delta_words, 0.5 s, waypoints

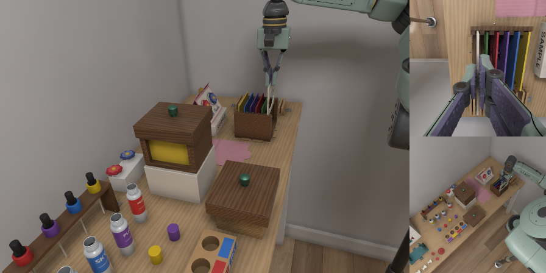R 172 313 788, -3 100 -7, -93 0 37, 2. Base. Camera 497, -5 53 85, 100 9 0

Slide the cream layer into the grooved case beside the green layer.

R right 1 down 61 close 2 B500500500
